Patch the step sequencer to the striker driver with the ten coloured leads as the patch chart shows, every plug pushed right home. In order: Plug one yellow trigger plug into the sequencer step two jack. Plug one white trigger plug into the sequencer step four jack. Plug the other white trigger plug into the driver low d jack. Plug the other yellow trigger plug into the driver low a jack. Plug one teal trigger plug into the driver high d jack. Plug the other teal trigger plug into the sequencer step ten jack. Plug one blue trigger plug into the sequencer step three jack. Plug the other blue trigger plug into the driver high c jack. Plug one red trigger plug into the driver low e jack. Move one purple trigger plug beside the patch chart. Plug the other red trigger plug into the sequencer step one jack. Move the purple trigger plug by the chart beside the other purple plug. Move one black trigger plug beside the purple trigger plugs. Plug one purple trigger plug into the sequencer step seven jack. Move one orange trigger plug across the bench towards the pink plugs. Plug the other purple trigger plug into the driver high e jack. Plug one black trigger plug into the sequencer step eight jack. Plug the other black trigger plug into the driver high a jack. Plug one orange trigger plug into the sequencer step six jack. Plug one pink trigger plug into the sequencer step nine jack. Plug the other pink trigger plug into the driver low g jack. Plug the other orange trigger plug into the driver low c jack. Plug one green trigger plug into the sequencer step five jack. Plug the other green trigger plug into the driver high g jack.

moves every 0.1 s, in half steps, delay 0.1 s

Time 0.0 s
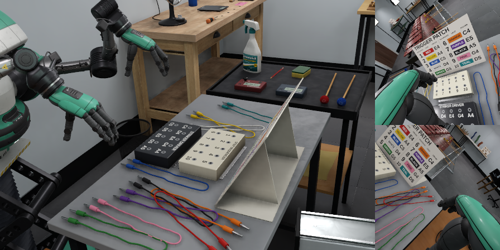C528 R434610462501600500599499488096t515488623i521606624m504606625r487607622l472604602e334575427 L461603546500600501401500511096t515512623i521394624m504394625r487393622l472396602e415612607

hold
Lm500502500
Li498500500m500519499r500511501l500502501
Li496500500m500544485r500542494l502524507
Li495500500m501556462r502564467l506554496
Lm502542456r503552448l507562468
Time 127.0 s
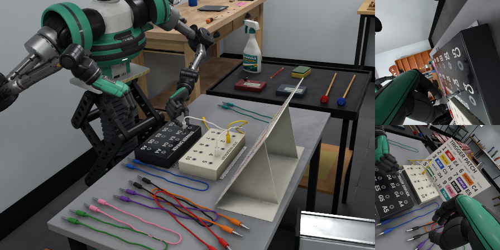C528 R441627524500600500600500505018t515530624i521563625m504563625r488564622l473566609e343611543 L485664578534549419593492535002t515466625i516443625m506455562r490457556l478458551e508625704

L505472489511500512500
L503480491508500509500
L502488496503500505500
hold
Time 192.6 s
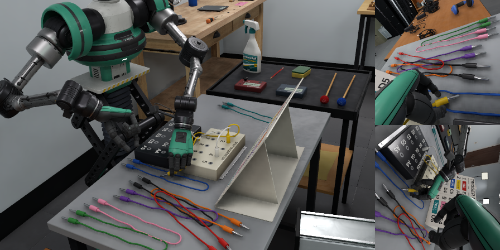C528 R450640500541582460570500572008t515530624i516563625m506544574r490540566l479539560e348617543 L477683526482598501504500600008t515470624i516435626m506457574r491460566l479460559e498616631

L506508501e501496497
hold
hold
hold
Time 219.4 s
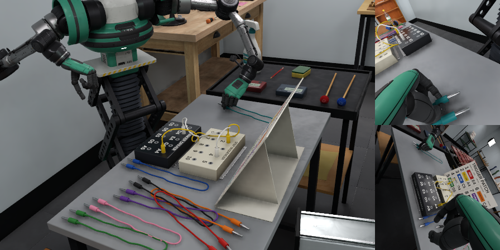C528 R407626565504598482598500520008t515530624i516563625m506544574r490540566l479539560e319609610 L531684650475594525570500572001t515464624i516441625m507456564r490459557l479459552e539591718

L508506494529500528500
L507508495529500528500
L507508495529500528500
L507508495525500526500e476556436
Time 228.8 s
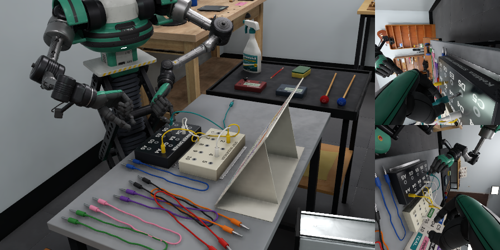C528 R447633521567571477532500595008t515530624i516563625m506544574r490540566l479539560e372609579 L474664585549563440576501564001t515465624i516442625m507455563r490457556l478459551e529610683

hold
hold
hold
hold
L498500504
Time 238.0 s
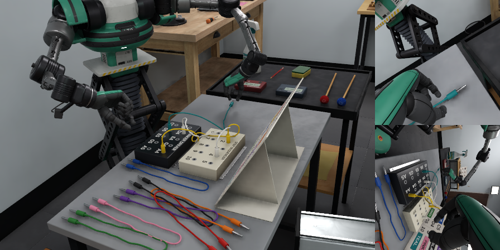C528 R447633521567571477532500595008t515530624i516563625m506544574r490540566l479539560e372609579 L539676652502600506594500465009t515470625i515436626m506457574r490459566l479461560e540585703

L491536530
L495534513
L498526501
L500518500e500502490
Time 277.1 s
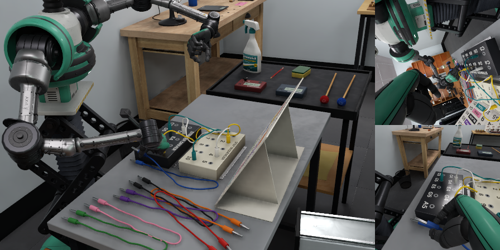C528 R455667535456585529554500584002t515534625i516558625m507545562r490542556l478542551e384623480 L507620618524543413596501528008t515470624i515437625m506457574r490460566l478461559e446570691

R565448475479504466500
R565448475479502466500
R567448474479502466500
R566450476479504466500
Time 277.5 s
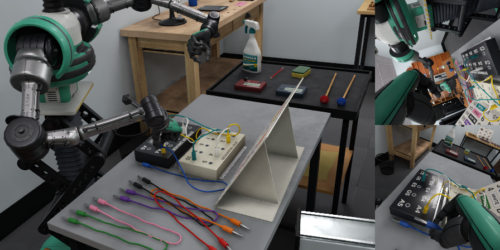C528 R472655528481597514556500583002t515534625i516558625m507545562r490542556l478542551e390618477 L506620618525543413596501528008t515470624i515437625m506457574r490460566l478461559e446570691

R564456488479504466500
R562466499477504467500
R560480517477504467500
R556490532477504467500
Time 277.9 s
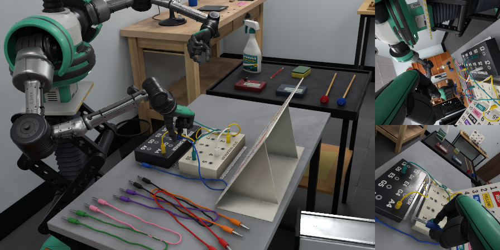C528 R486648526504600498558500581002t515534625i516558625m507545562r490542556l478542551e396617477 L506620618525543413596501528008t515470624i515437625m506457574r490460566l478461559e446570691

R555496542477504467500
R557496544477502467500
R558498543477502467500
R555498542477504467500
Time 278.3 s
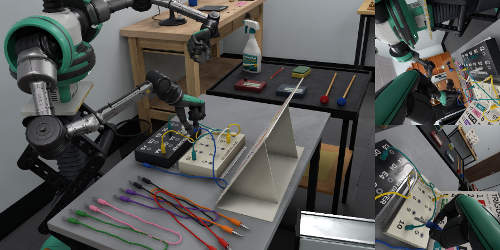C528 R497647533523596483560500580002t515534625i516558625m507545562r490542556l478542551e401620480 L506620618525543413596501528008t515470624i515437625m506457574r490460566l478461559e446570691

R555498542477504467500
R557498544477504467500
R557502544477504467500
R554506540477502467500
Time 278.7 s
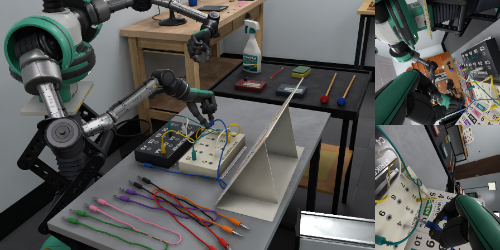C528 R510646541543584467562499578002t515534625i516558625m507545562r490542556l478542551e409626488 L506620618525543413596501528008t515470624i515437625m506457574r490460566l478461559e446570691

R546522532477502470500
R535540522478502471500
R522546514483502478500
R510540508490502485500
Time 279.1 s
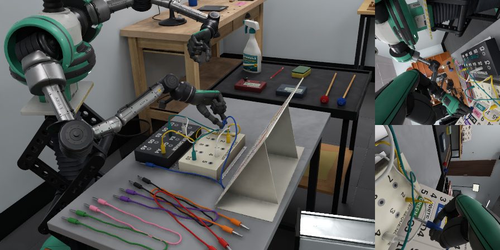C528 R520650546558567454563499577002t515534625i516558625m507545562r490542556l478542551e413631496 L507620618525543413596501528008t515470624i515437625m506457574r490460566l478461559e446570691

R502524503
hold
R499502498
hold
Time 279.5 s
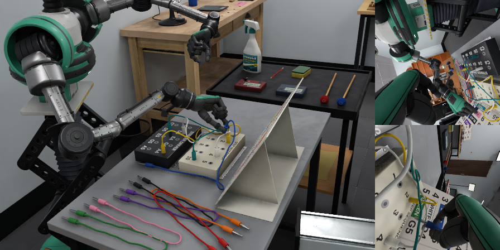C528 R521654546560563452564498577002t515534625i516558625m507545562r490542556l478542551e411634499 L506620618525543413596501528008t515470624i515437625m506457574r490460566l478461559e446570691

hold
hold
hold
hold
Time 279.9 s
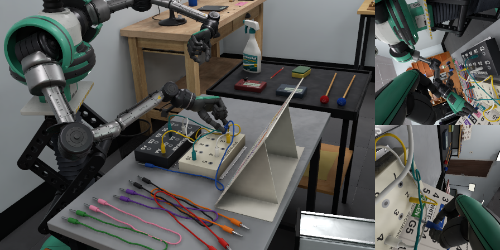C528 R520654546560564452564498577002t515534625i516558625m507545562r490542556l478542551e411634499 L506620618525543413596501528008t515470624i515437625m506457574r490460566l478461559e446570691

hold
hold
hold
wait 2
R501506497495500493500
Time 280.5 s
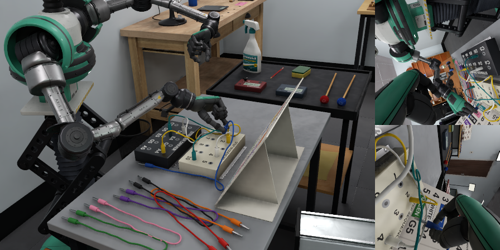C528 R520654546560564452564498577002t515534625i516558625m507545562r490542556l478542551e411634499 L506620618525543413596501528008t515470624i515437625m506457574r490460566l478461559e446570691

R501512494494500487500
R499520496495500489500
R499522496496500491500
R499524498
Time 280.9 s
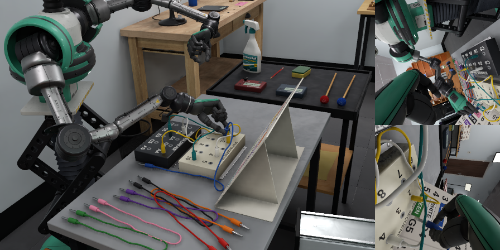C528 R521656545564558450564497577002t515534625i516558625m507545562r490542556l478542551e409635499 L506620618524543413596501528008t515470624i515437625m506457574r490460566l478461559e446570691

R498522501
hold
R500504500
hold
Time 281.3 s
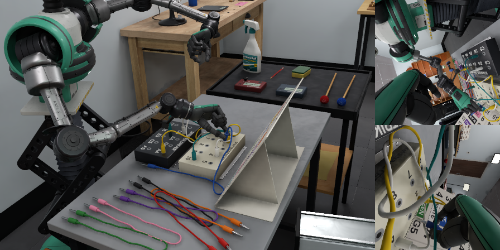C528 R521661545565556449564496577002t515535625i516558625m507545562r490542556l478542551e407637500 L506620618525543413596501528008t515470624i515437625m506457574r490460566l478461559e446570691

hold
R499504498
R497510499
R498514501
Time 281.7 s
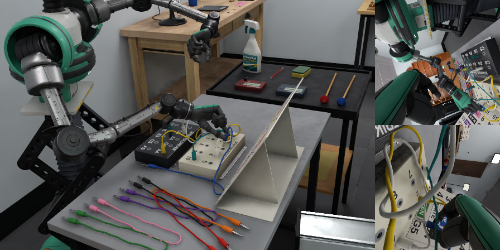C528 R521662545565556449564496577002t515535625i516558625m507545562r490542556l478542551e407637500 L506620618525543413596501528008t515470624i515437625m506457574r490460566l478461559e446570691

R498512501
R500510500
R500508500
hold
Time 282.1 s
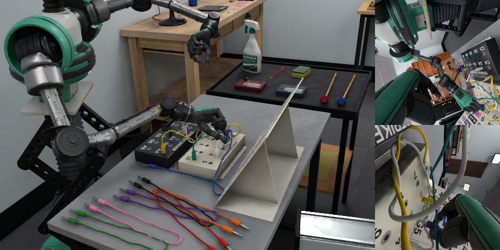C528 R521664545565556449564496577002t515535625i516558625m507545562r490542556l478542551e406638501 L506620618525543413596501528008t515470624i515437625m506457574r490460566l478461559e446570691

hold
hold
R497502502
R493504505
R490502507
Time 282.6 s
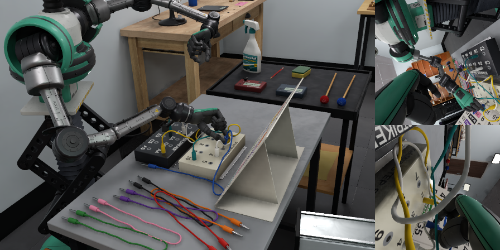C528 R520664545565556449564496577002t515535624i516558625m507545562r490542556l478542551e406638501 L506620618525543413596501528008t515470624i515437625m506457574r490460566l478461559e446570691

R488500508
R490500510
R491500508
hold
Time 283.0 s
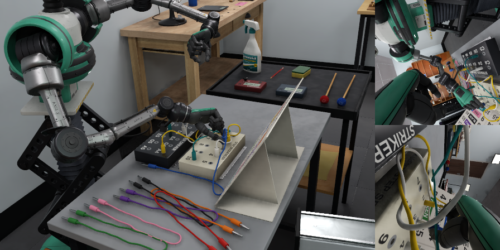C528 R518665547565556449564496577002t515535624i516558625m507545562r490542556l478542551e405639501 L506620618524543413596501528008t515470624i515437625m506457574r490460566l478461559e446570691

R497500502
hold
hold
hold
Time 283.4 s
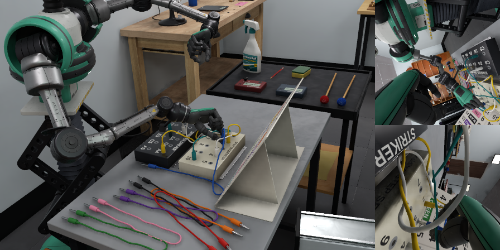C528 R518665547565556449564496577002t515535624i516558625m507545562r490542556l478542551e405639502 L507620618525543413596501528008t515470624i515437625m506457574r490460566l478461559e446570691

hold
R498498501
hold
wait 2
R499504503
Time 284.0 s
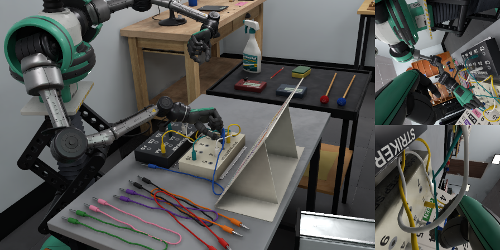C528 R518665547565556449564496577002t515535624i516558625m507545562r490542556l478542551e405639502 L507620618524543413596501528008t515470624i515437625m506457574r490460566l478461559e446570691

R499508503
R498512501
R498512501
R500510500
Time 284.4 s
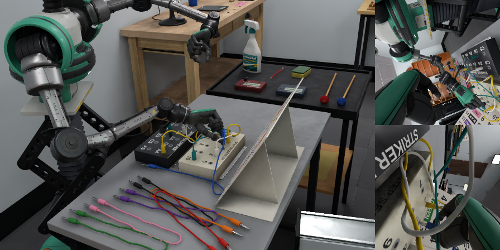C528 R518666548565556449564496577002t514535624i516558625m507545562r490542556l478542551e404639502 L506619618525543413596501528008t515470624i515437625m506457574r490460566l478461559e446570691

R499508498
hold
hold
hold
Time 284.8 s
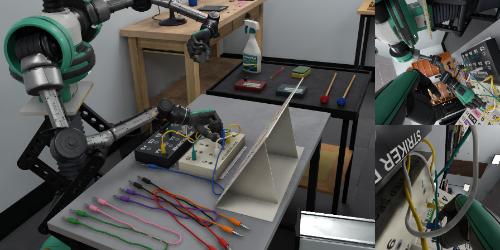C528 R518667548565556449564496577002t513535624i516558625m507545562r490542556l478542551e404639502 L506620618525543413596501528008t515470624i515437625m506457574r490460566l478461559e446570691

hold
Rt503518493i503482493m500500501r500501500
Rt505530486i506472486r500500501l501499501
Rt506537481i507465480
